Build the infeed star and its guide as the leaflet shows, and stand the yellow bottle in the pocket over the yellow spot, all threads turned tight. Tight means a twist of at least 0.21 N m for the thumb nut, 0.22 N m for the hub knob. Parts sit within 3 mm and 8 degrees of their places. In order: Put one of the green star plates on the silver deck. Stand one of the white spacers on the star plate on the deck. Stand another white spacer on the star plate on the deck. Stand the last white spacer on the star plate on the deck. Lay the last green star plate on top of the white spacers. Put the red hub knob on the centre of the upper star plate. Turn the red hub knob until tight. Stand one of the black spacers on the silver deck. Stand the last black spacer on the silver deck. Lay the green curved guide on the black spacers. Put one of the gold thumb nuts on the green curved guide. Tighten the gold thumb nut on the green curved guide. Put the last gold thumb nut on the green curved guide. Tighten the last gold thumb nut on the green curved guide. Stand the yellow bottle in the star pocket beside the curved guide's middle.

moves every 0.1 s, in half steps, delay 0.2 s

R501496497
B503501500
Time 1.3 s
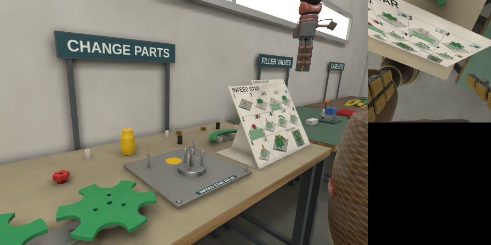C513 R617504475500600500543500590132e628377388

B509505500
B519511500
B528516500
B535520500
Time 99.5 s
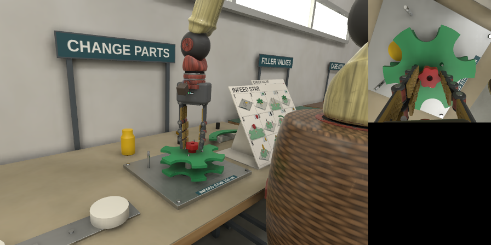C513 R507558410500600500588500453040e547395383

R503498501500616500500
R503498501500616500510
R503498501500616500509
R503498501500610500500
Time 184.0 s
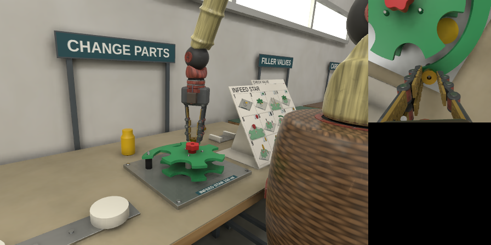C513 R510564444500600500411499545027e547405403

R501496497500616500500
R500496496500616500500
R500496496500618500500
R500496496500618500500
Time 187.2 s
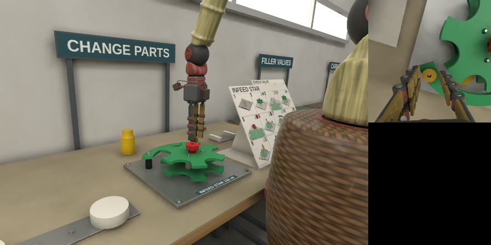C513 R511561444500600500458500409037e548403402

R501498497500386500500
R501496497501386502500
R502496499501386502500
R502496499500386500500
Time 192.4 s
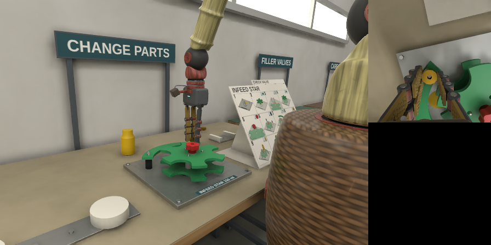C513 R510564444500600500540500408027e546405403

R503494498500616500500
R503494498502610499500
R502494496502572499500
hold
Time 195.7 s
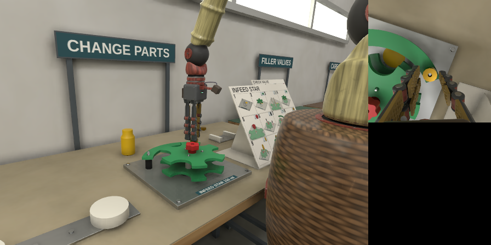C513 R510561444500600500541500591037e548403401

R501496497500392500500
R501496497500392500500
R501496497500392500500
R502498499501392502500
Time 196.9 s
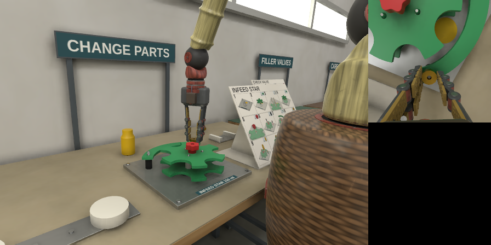C513 R510564444500600500412500548028e547405403

R502496496500612500500
R502496496500612500500
R502496496500610500500
R502496496500610500500
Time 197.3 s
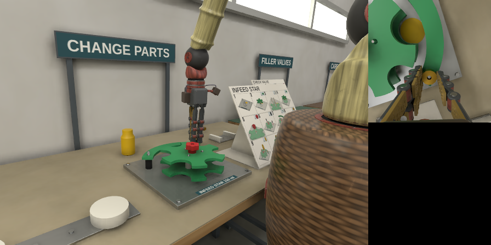C513 R510564444500600500472500596028e547405403

R502496496500612500500
R502496496500612500500
R501496497500610500500
R500496496500610500500
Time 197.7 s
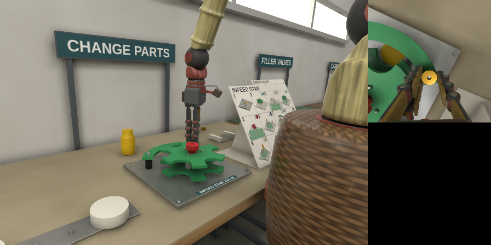C513 R510564444499600500549500587028e547405403

R500496496500612500500
R500496496500612500500
R501496497500610500500
R501496497500610500500
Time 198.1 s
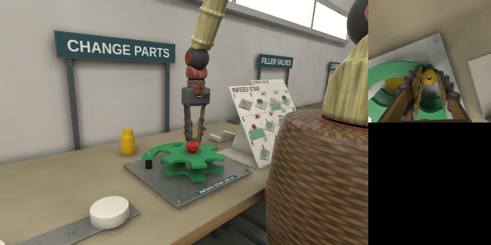C513 R511564444500600500596500527028e547405403

R499496498500612500500
R500496500500612500500
R503496501501608502500
R503498501500466500500
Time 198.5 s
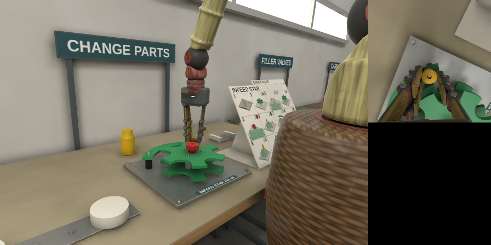C513 R510564444500600500588500452027e546405403

hold
hold
hold
hold
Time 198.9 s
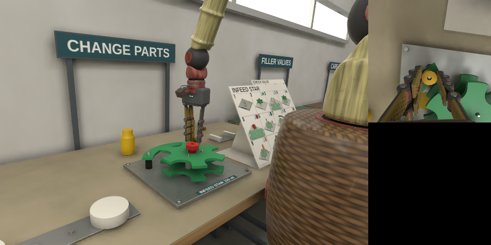C513 R511564444500600500581500442028e546405403

R499496494501542502500
R499496494501586502500
R500496496501610502500
R499496498500606500510
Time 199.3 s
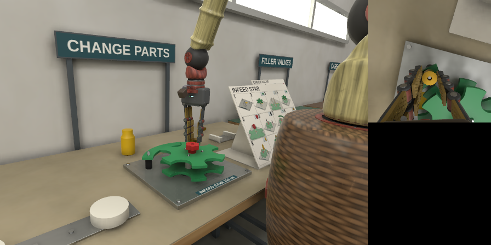C513 R511564444500600500580500440028e546405403

R499496498500572500506
hold
R503498498501506502500
hold
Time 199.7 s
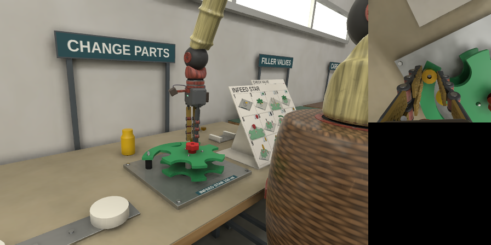C513 R510564444500600500525500403027e546405403

hold
hold
hold
hold
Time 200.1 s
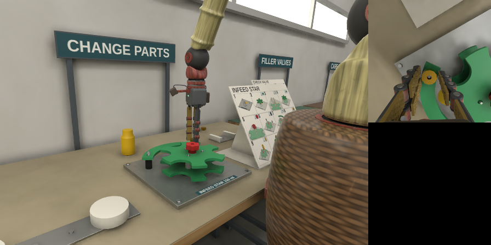C513 R510564444499600501523501403034e547405403

R502472503500496500500
R505450516500490500520
R511450552500472500500
R517474588500452500500
R519494615500438500500
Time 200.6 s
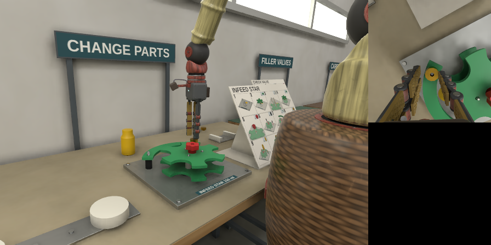C513 R511558446499600501528501404034e549402401

R522504623500430500500
R524508619500426500500
R524508615500424500500
R522508608503424501500
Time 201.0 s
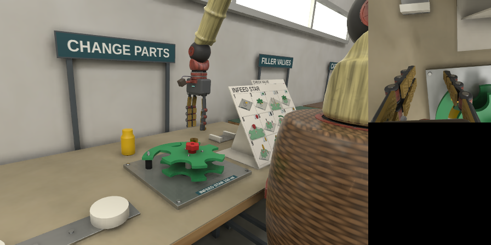C513 R515558470499600499567500425054e551406412

R519508608503424501500
R521508607503424501500
R521508610503424501500
R522510611503424501500
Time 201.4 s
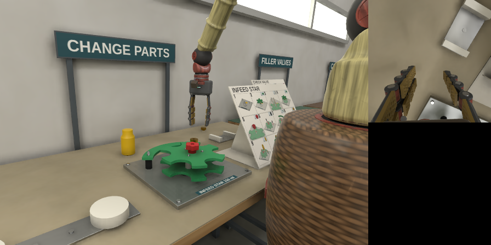C513 R519560493499600499595500470054e553415425

R520510612503424501500
R522512616503424501500
R521514614503428501500
R521518607503436501500
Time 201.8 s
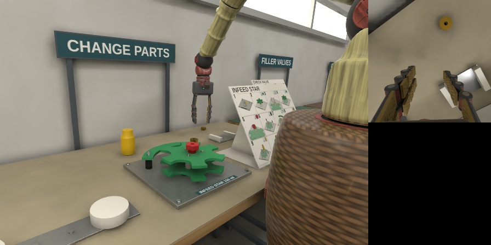C513 R523563517499600499597501524054e556428438

R517522593503446501500
R513528563503460501500
R507530534503474501500
R502518511
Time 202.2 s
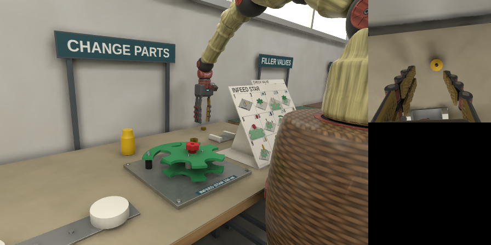C513 R527568538500600498578501562054e558446449

hold
hold
R502496496502500499500
hold
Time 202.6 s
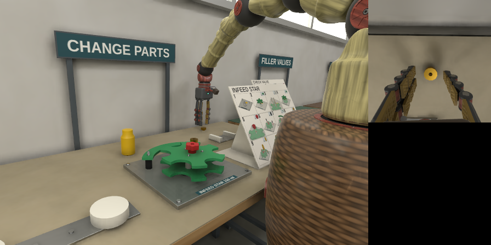C513 R528571541500600499573501568054e558453452

hold
hold
hold
R500494496
R499494494
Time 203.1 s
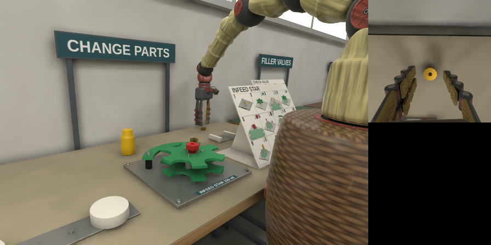C513 R528572541500600500573500568054e558453452

hold
hold
hold
R506504499
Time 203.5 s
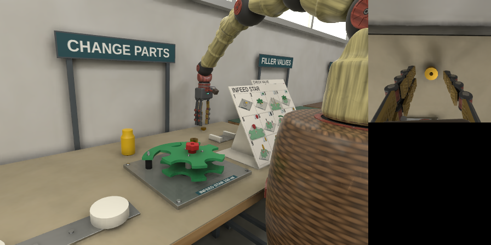C513 R528572541500600500573500568054e558453452

R511516498
R510524496
R505524497501500502480
R501516497
R501510497
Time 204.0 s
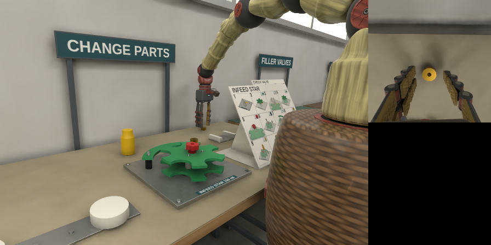C513 R529575541500600499573500568054e558455453

hold
hold
hold
R501496494500500500481
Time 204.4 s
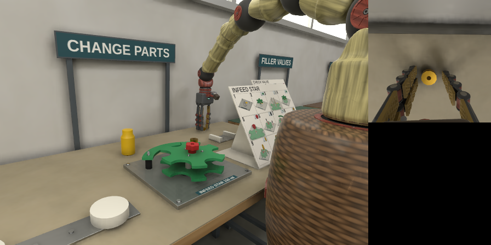C513 R529578541500600500573500568046e558457453

hold
hold
hold
hold
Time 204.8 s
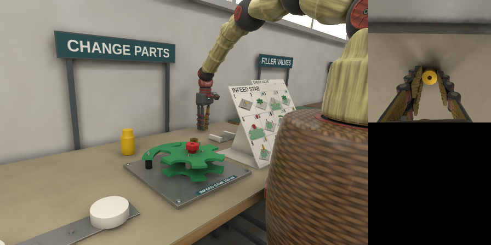C513 R529578541500600500573500568028e558457453

hold
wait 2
R497470488500488500500
R490444473500474500500
R476428442502458499500
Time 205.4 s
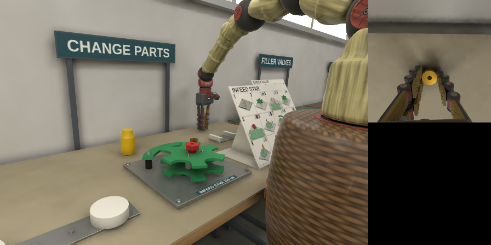C513 R529578541500600500573500568027e558457453

R465440409500444500500
R454454387500430500500
R451468382498424501500
R450478381497420499500
